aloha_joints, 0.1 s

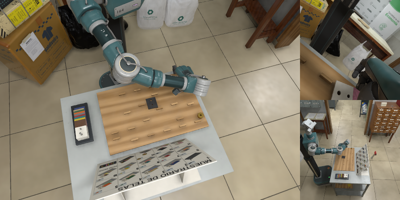R joints 73 0 -97 55 -54 97 64, 420 115 43, -24 5 -97, -96 17 24, 35, tips 15 12 111, 15 81 112, 6 43 74, -10 40 66, -21 39 60. Torso joints 676. Base. Camera 799 -317 946, -35 25 -90, 53 85 3
[1.275, -0.001, -1.690, 0.963, -0.944, 1.691, 1.115, 0.36, 0.015, 0.012, 0.111, 0.015, 0.081, 0.112, 0.006, 0.043, 0.074, -0.010, 0.040, 0.066, -0.021, 0.039, 0.060, 0.676, 0.000, 0.000, 0.000]

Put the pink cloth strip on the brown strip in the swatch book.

[1.270, 0.000, -1.690, 0.957, -0.947, 1.688, 1.104, 0.36, 0.015, 0.012, 0.111, 0.015, 0.081, 0.111, 0.006, 0.043, 0.073, -0.010, 0.040, 0.066, -0.021, 0.039, 0.060, 0.676, 0.000, 0.000, 0.000]
